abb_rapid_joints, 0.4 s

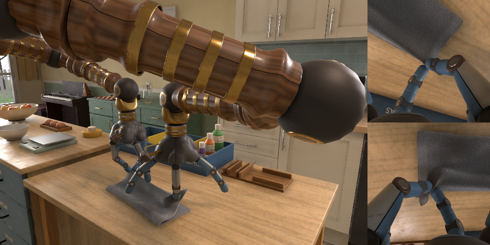R joints 63 73 -110 131 64 -87 33, 478 -225 61, 0 0 -100, 78 62 0, 2, tips 0 -5 175, 138 0 162, 2 16 178, -139 0 161. L joints 29 84 -111 117 74 -75 75, 519 26 61, 0 0 -100, -96 28 0, 1, tips 0 5 176, 134 0 163, 0 -15 178, -139 0 161. Torso joints 413. Base. Camera -70 -678 437, 77 60 -23, 61 -79 0
T_ROB_R: MoveAbsJ [63.2,73.0,-110.0,131.0,63.6,-86.8,33.0], vmax, fine, tool0;
T_ROB_R: g_MoveTo 2.2;
T_ROB_R: Set_thumb [0.0,-5.4,175.4];
T_ROB_R: Set_index [137.7,-0.1,161.8];
T_ROB_R: Set_middle [1.8,16.5,177.7];
T_ROB_R: Set_ring [-139.3,-0.2,161.2];
T_ROB_L: MoveAbsJ [29.2,83.5,-111.0,117.4,73.8,-74.7,75.2], vmax, fine, tool0;
T_ROB_L: g_MoveTo 0.5;
T_ROB_L: Set_thumb [0.0,5.1,175.5];
T_ROB_L: Set_index [134.5,0.1,163.4];
T_ROB_L: Set_middle [-0.5,-15.0,177.5];
T_ROB_L: Set_ring [-139.0,-0.2,161.4];
Set_torso [413.3];
Set_base [0.0,0.0,0.0];

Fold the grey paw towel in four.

T_ROB_R: MoveAbsJ [63.2,72.1,-111.5,129.8,62.0,-85.9,32.5], vmax, fine, tool0;
T_ROB_R: g_MoveTo 0.4;
T_ROB_R: Set_thumb [0.0,4.7,168.8];
T_ROB_R: Set_index [138.2,-0.1,161.7];
T_ROB_R: Set_middle [0.0,4.5,171.6];
T_ROB_R: Set_ring [-139.0,-0.2,161.6];
T_ROB_L: MoveAbsJ [28.9,82.8,-112.4,116.6,72.7,-73.7,75.2], vmax, fine, tool0;
T_ROB_L: g_MoveTo 0.0;
T_ROB_L: Set_thumb [0.0,-4.8,168.9];
T_ROB_L: Set_index [139.0,0.1,161.4];
T_ROB_L: Set_middle [0.2,-2.1,170.4];
T_ROB_L: Set_ring [-139.1,-0.2,161.4];
Set_base [0.0,0.1,0.0];
